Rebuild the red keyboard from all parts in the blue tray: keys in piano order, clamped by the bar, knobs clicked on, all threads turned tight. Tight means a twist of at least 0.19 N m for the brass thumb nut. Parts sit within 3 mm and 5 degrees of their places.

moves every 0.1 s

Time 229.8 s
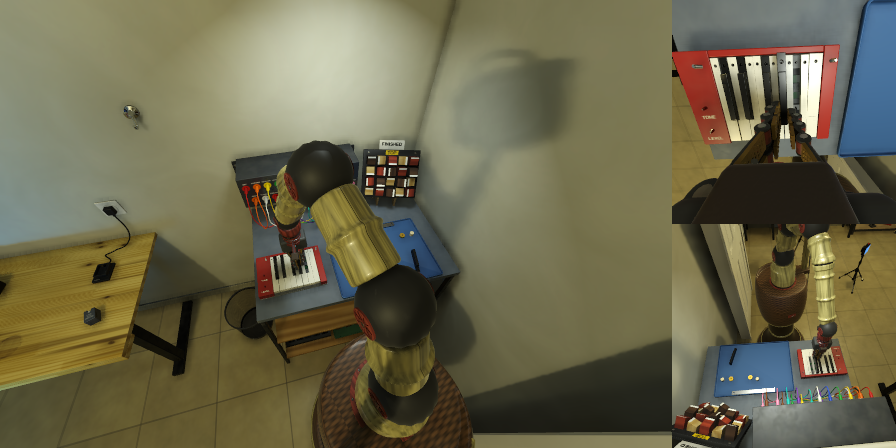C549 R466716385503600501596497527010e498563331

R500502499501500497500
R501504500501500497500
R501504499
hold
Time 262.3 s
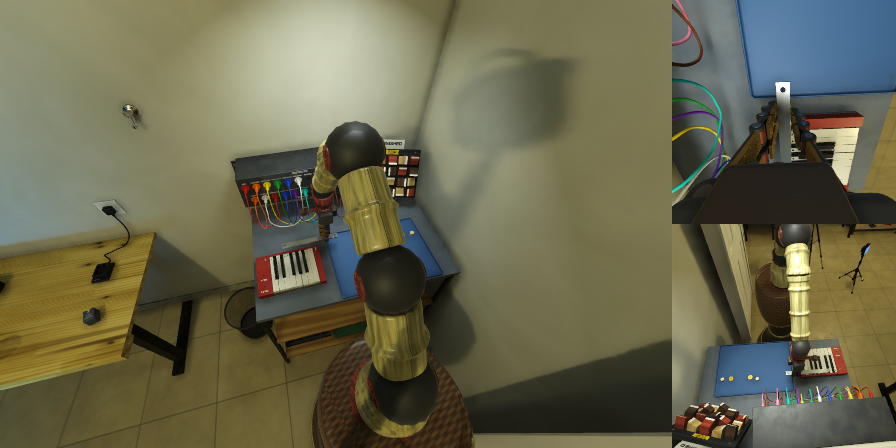C549 R490712414501600501525501403020e511563347

R450500476
R460507480500499501500
R471511486500499501500
R485512492
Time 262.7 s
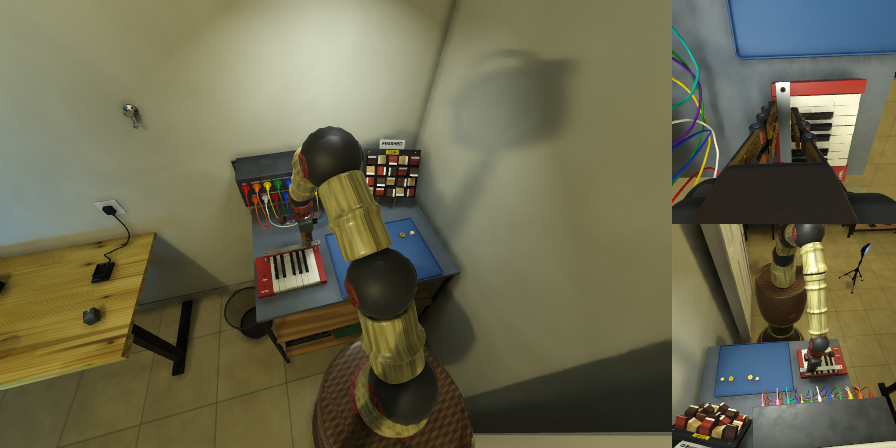C549 R473714406501600501527501404020e502564344

R495510497
R501505499
hold
hold
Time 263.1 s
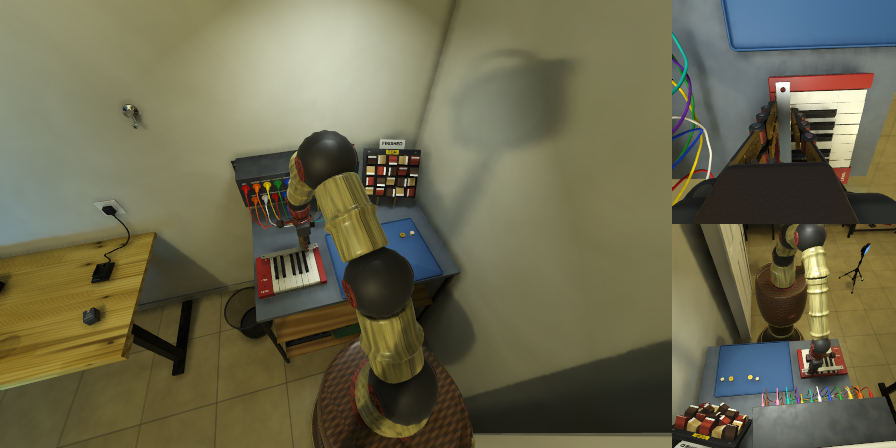C549 R472717405500600501527500404020e500566344

hold
hold
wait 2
R501498500
R502499500
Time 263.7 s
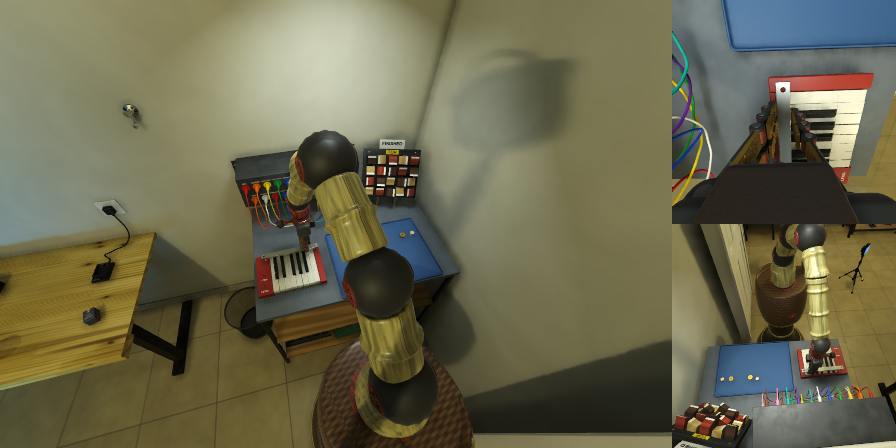C549 R472717406500600501527500404020e500566344

hold
R501498500
hold
hold
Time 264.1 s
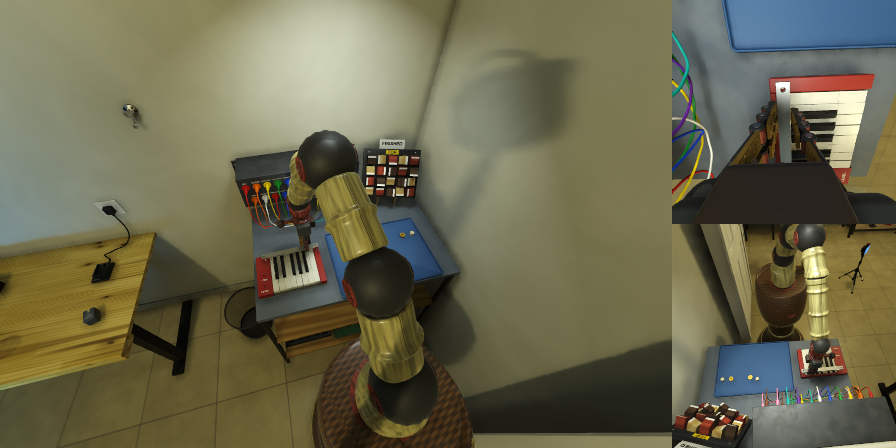C549 R472717406500600501527500404020e500566345

R501500499
R501502500
R501503500
R500503500
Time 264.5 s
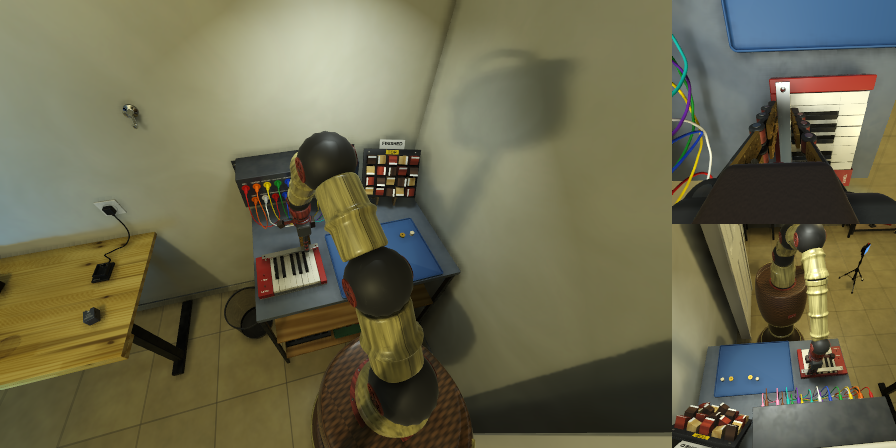C549 R472718406501600501527500404020e500567345

R500504499
R501504499
R501504499
R501503500
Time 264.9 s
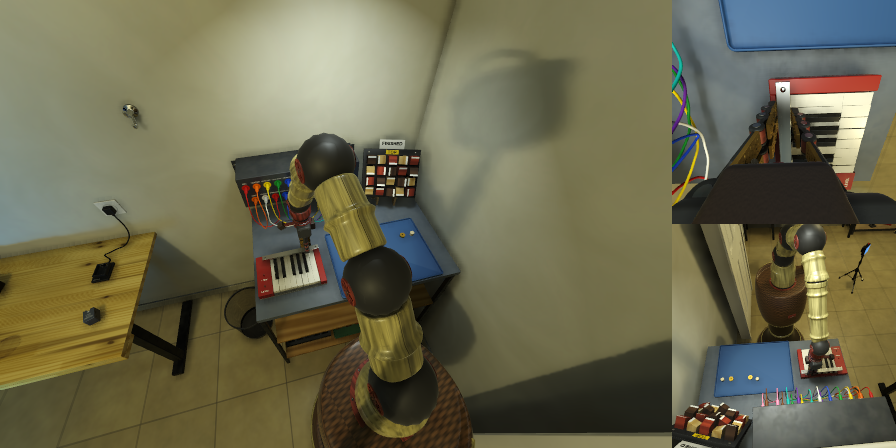C549 R472721406500600501527500404020e500569346

R501503499
R500503499
R500504499
R500504500
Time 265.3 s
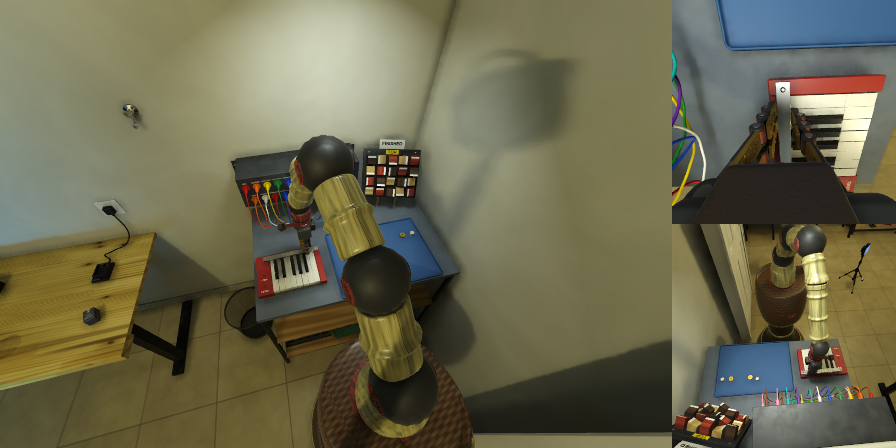C549 R472723406501600501527500404020e499570347

R501502500
R501500499
hold
hold
hold
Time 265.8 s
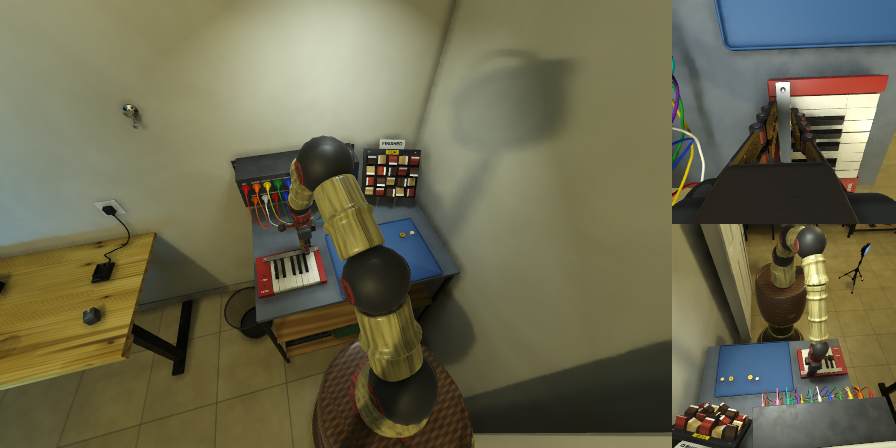C549 R472724406500600501527500404020e499571347

R501498499500500500510
R501498499500500500506
hold
hold
hold
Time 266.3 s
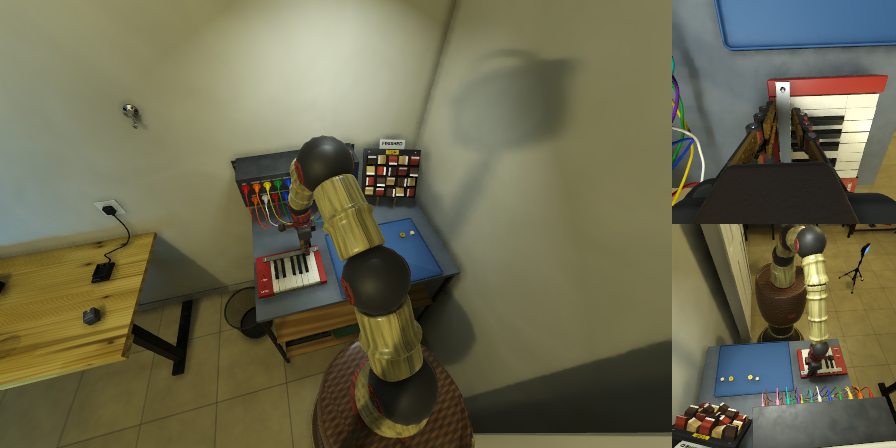C549 R472724406500600501527500404026e499571347

hold
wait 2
R501493500
R503486500
R512479503
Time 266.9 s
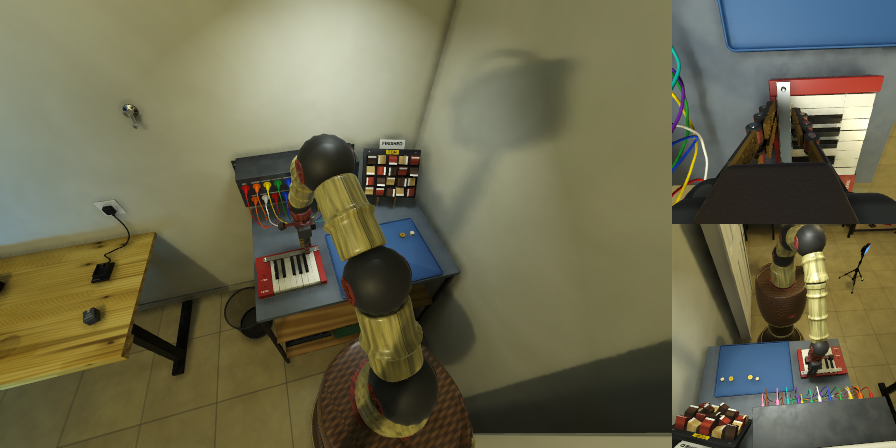C549 R473721406500600501527501404026e500569347

R524477505
R541480510
R554485514
R563490517
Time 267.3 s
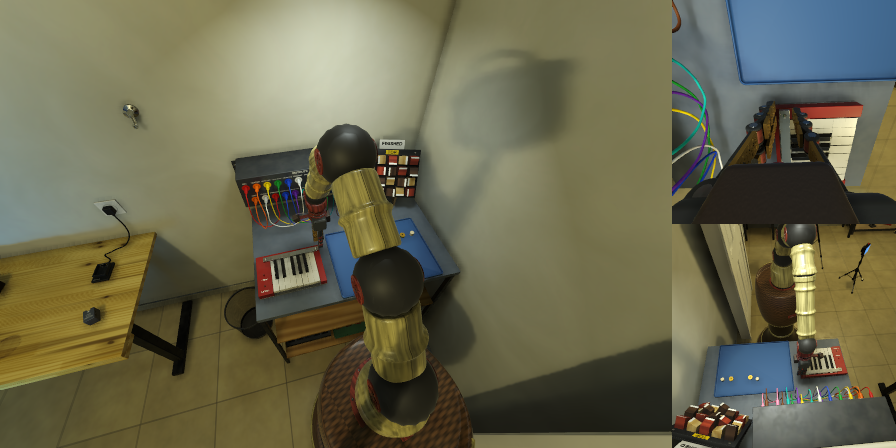C549 R486714410500600501527501404026e509564346

R565493518
R565496517
R565498517
R565500517500501500500
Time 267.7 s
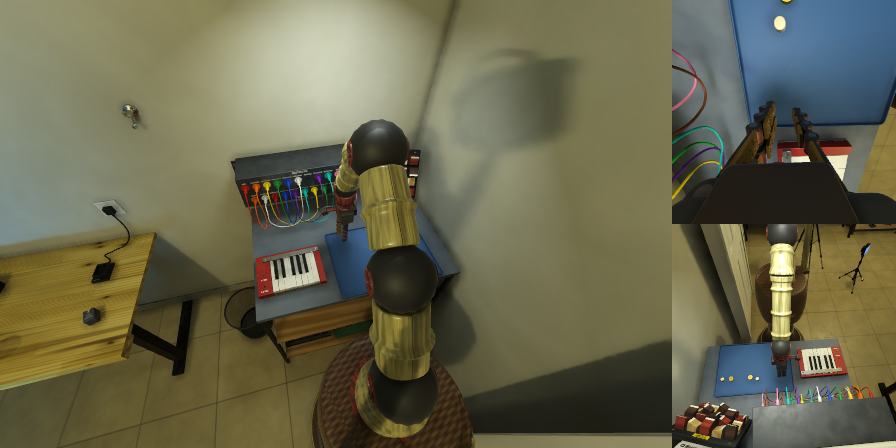C549 R515713418499600500527500404026e523564349

R564502517
R561505516500500499500
R556508514
R545513511
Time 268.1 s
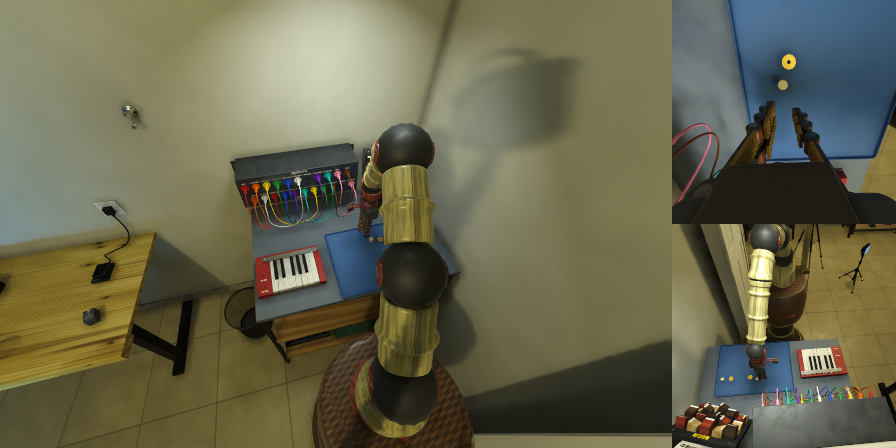C549 R538716425499600500526500404026e536568354

R533516508
R518515504
R507511501
R501505499
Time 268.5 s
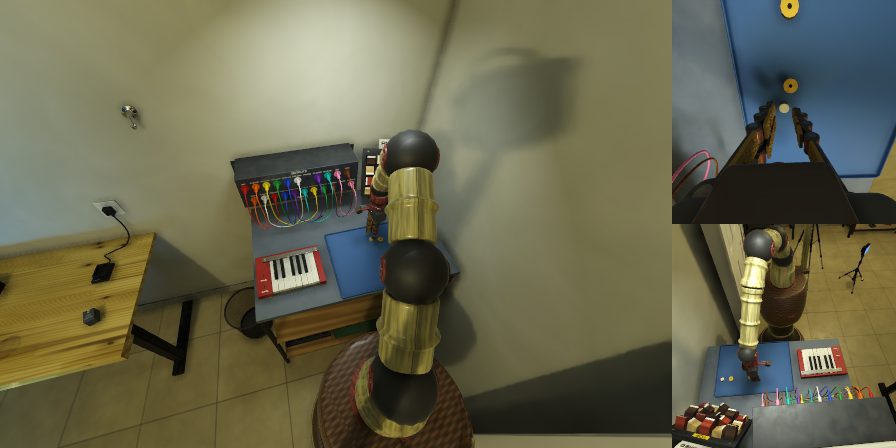C549 R545722427500600500526500404026e541573357

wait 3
R500498499
hold
hold
R499497498
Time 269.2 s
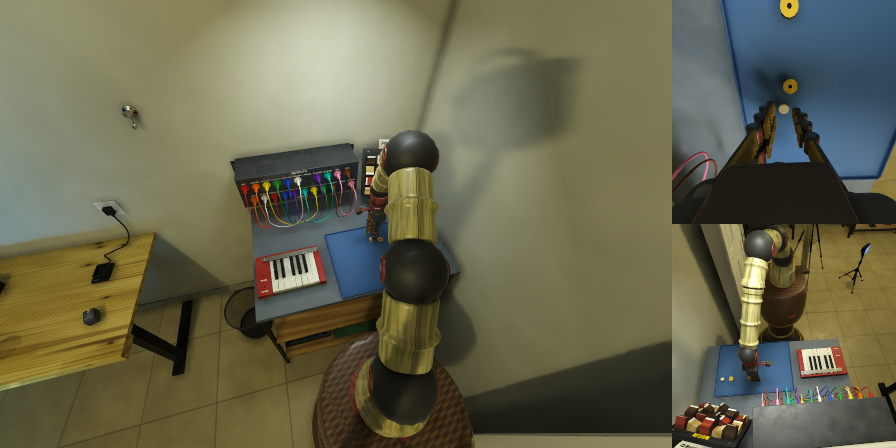C549 R545723427500600500527500404026e541574358

hold
hold
hold
R499504499
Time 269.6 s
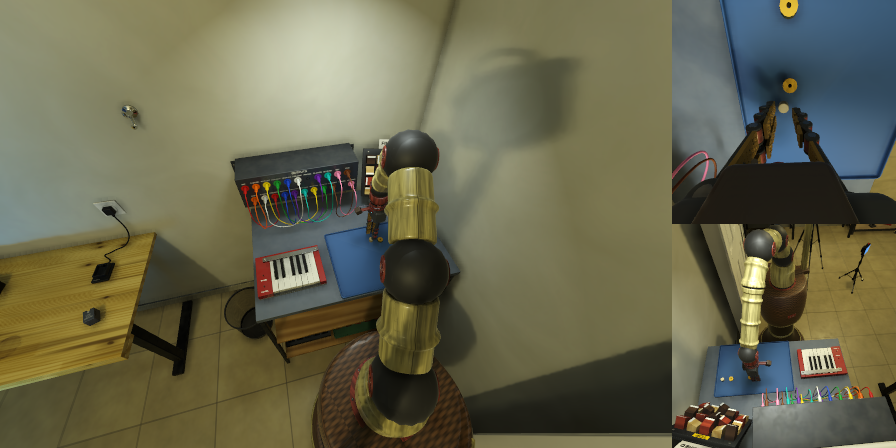C549 R545722427500600500527500404026e541573357

R499509500
R499516499
R500517500
R500514498
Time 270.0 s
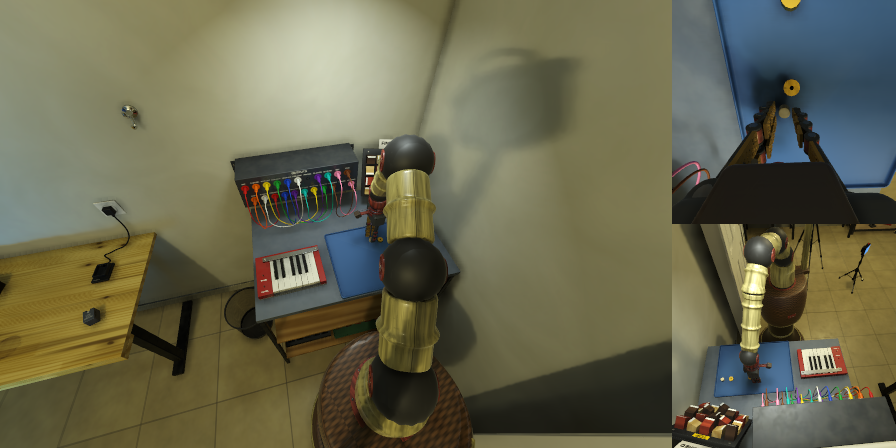C549 R545729427500600500527500404026e541577360

R500508498500499500488
R499503499
R499501499501500500500
hold
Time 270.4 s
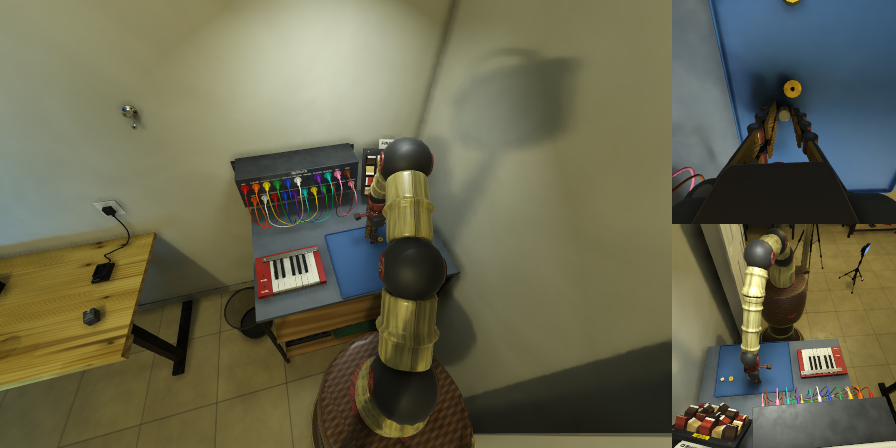C549 R545731427500600500527500404021e541579361

hold
hold
hold
R500498499500500500495
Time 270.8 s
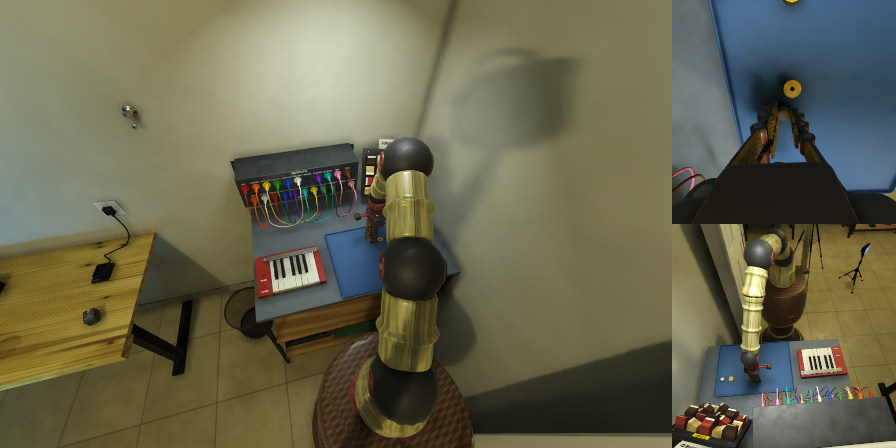C549 R545731427500600500527500404018e541579361

hold
hold
R500492498
R499486498
R492477495
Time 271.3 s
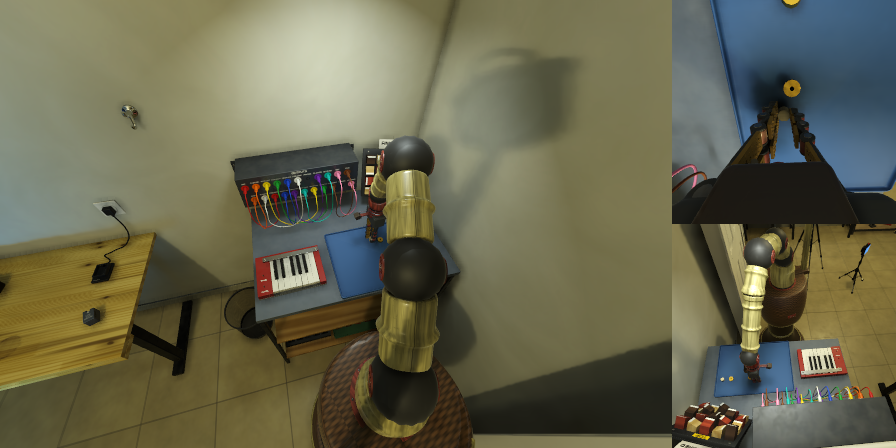C549 R545729427500600500527500404018e541578360

R482474490
R466474484
R453478479
R444483475
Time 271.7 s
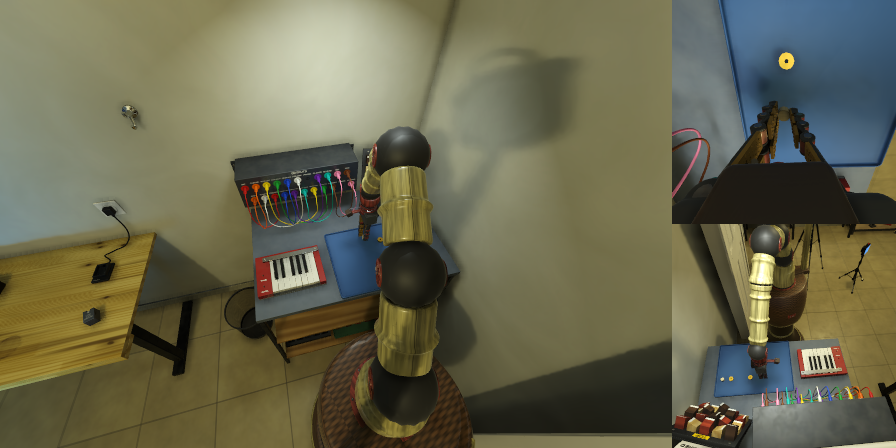C549 R533720422500600501527501404018e533569354

R441487473
R440490472
R440491472499500501500
R440492472
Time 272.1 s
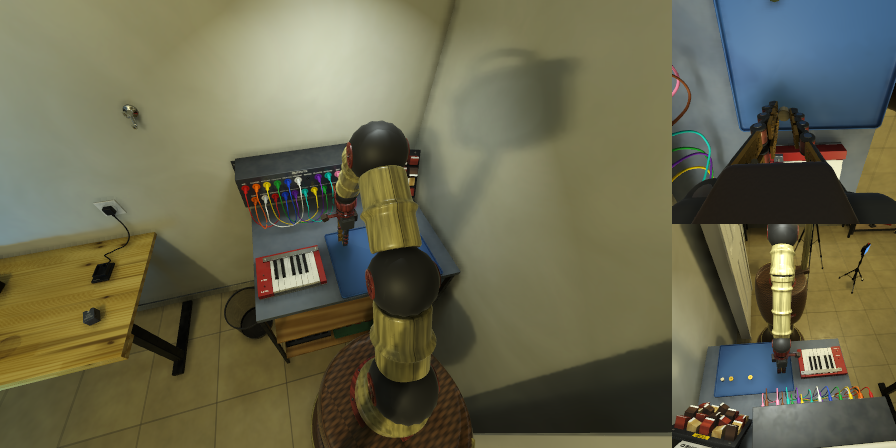C549 R510716411501600501527500404018e521563347

R439492472
R439493472
R439492472
R440493472
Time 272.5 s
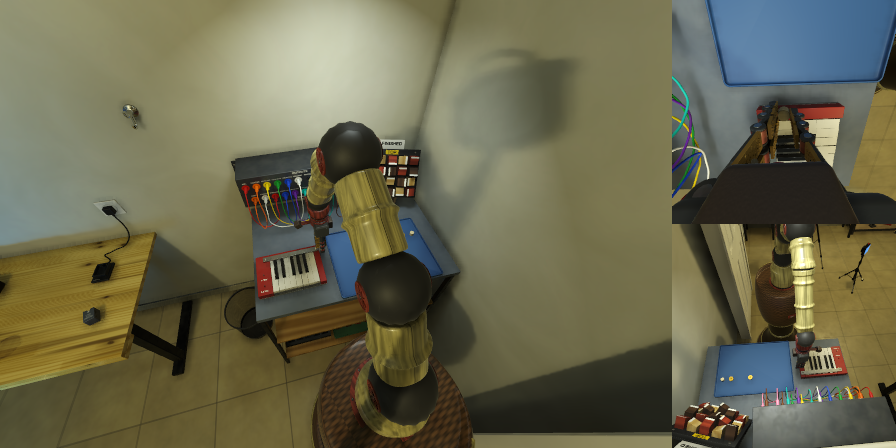C549 R486714401501600500527500404018e508560341

R440492473
R440493473
R439493473
R439494473
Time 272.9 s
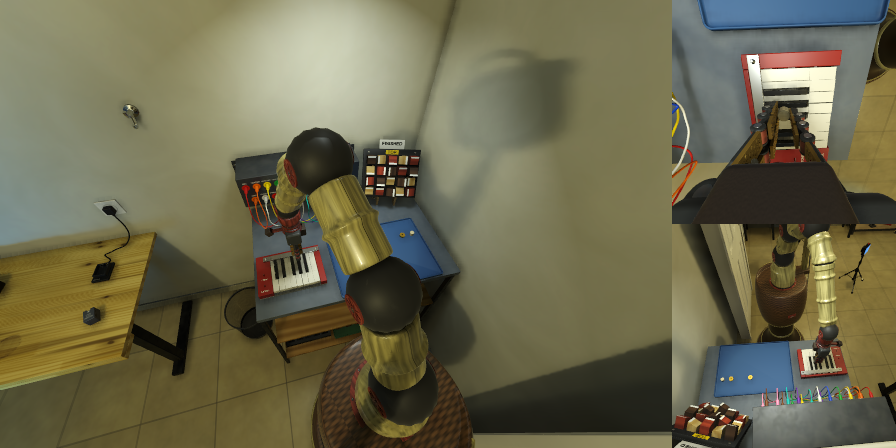C549 R462711390501600500527500404018e496560334

R440496473
R443500475
R448504477
R458510481
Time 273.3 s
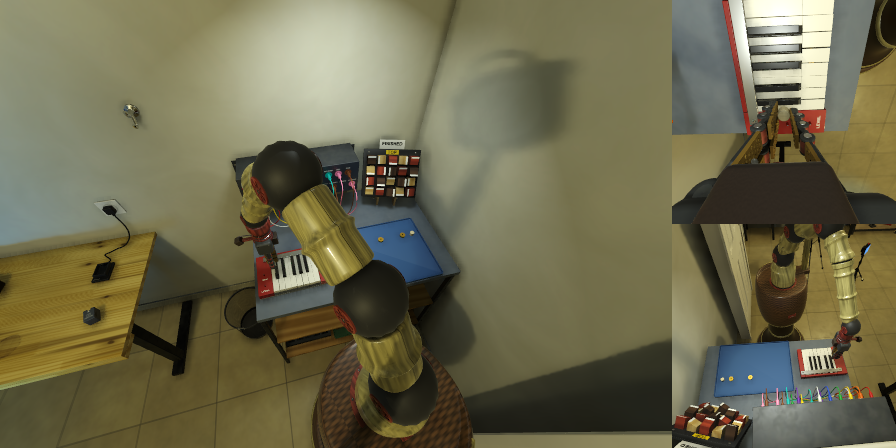C549 R439711380501600500527500404018e485562328

R470513486
R484514492
R494511497
hold
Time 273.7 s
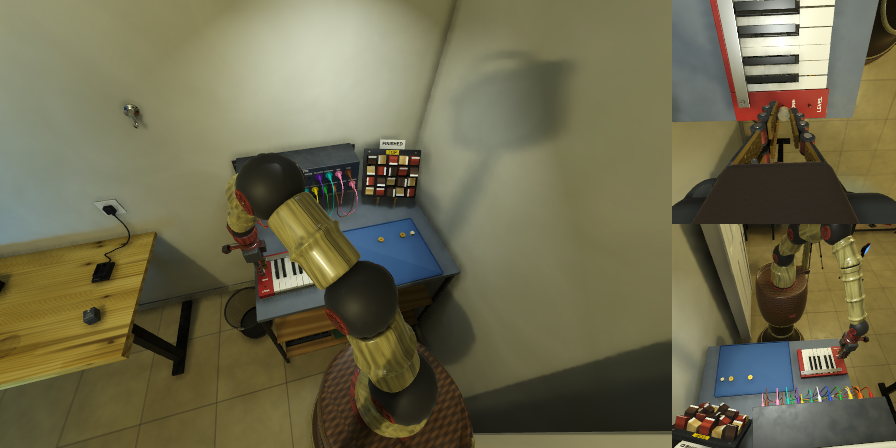C549 R431716376500600500527500404018e479567328

hold
hold
R501499500
R501499500
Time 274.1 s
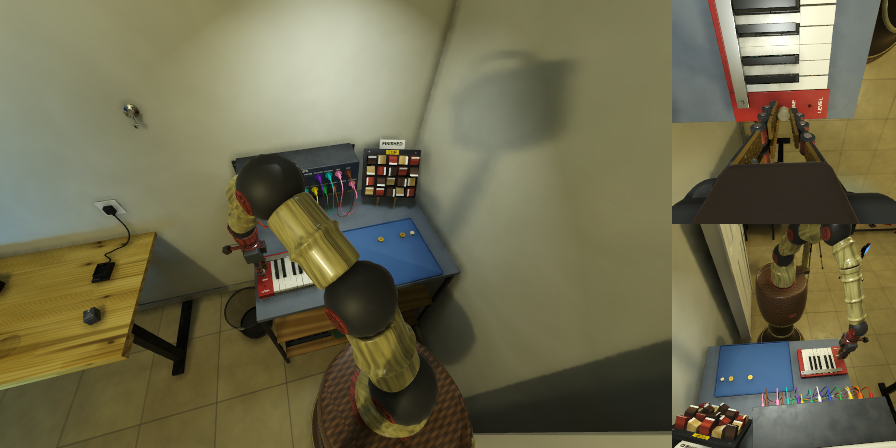C549 R430717376500600500527500404018e478567328

hold
hold
R503498501
hold
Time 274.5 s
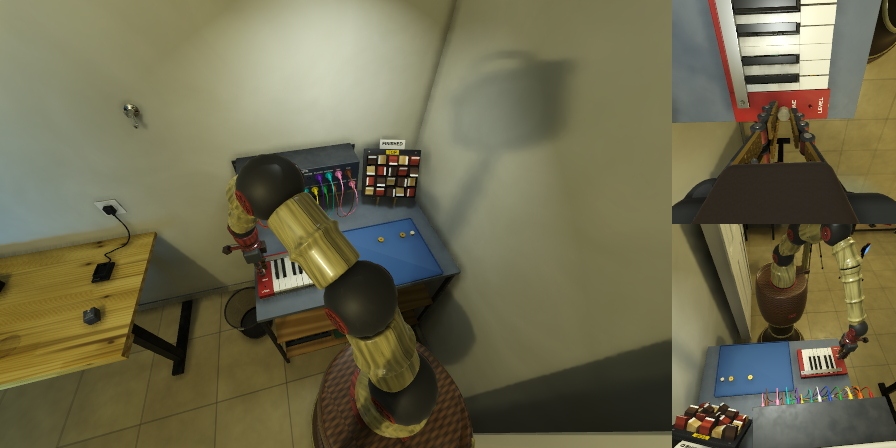C549 R431717376500600500527500404018e479567328

hold
hold
R501499499500500500490
R501500499
R501502499500500499500
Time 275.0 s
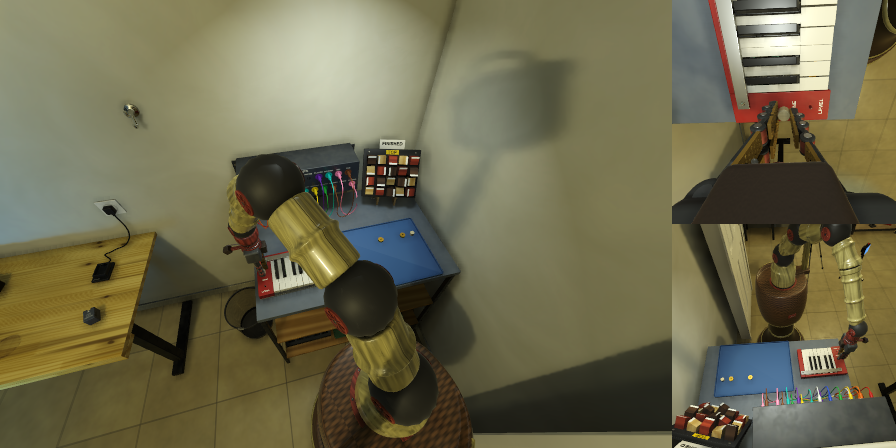C549 R431718376500600500527500404018e478567328

R500503500
R500504500
R501504500501500500500
R502504499
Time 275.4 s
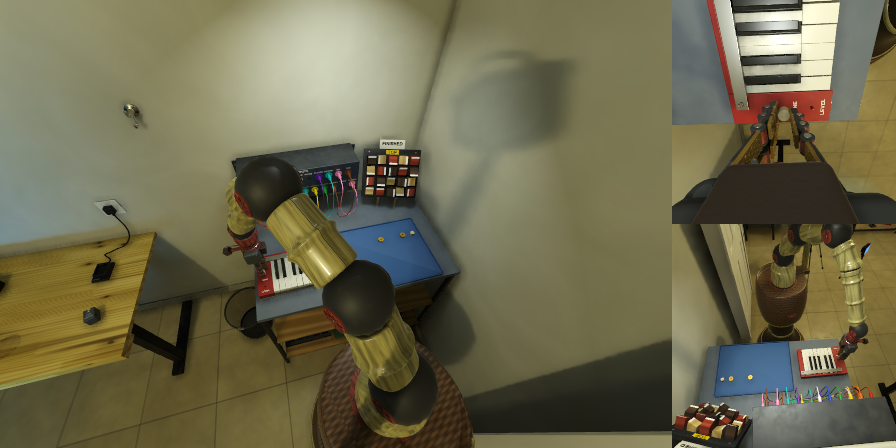C549 R431720377501600500527500404018e477569329

R502503499
R501503500
R501504500
R501504500
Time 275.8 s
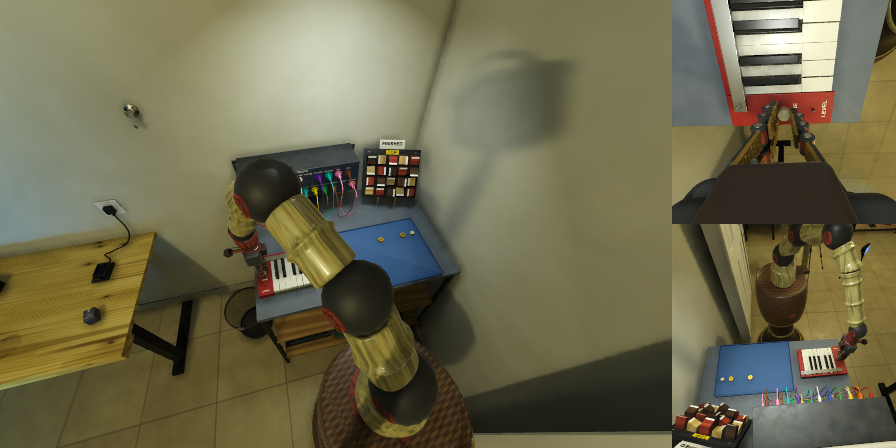C549 R430722376501600501527500404017e476570329

R502503499
R502503499
R502504499
R502506499
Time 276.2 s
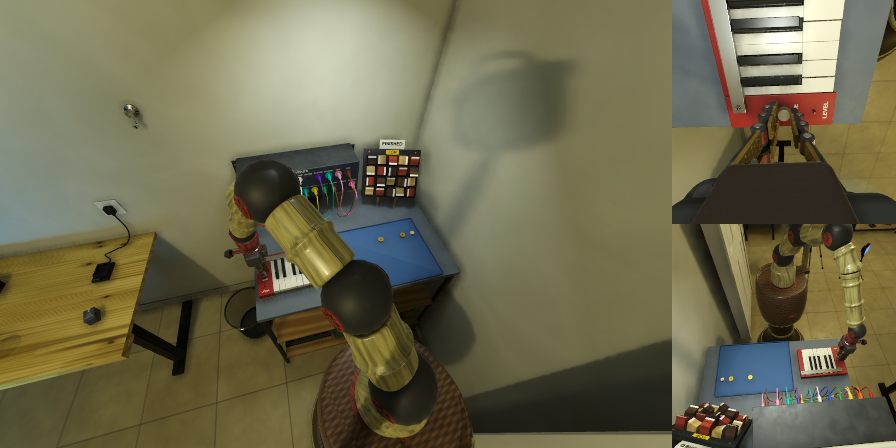C549 R430723377501600501527501404017e476571330

R502508499
R503510499
R503512498
R502513498
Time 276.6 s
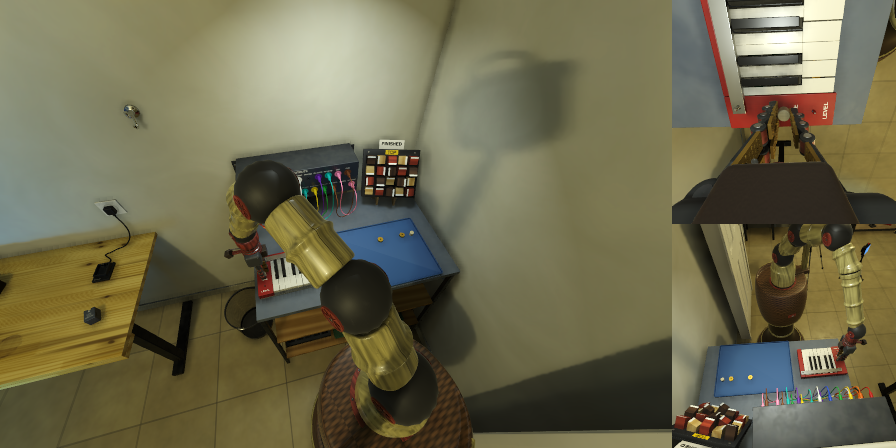C549 R430724377501600501527501404017e475572331

R501499500
hold
hold
hold
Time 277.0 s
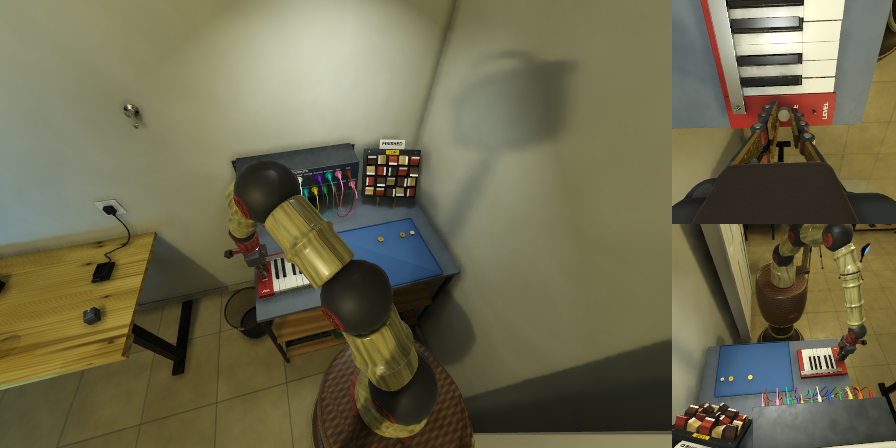C549 R431723377501600501527500404017e476571330

hold
hold
R501498500500500500510
R501498499499500500508
hold
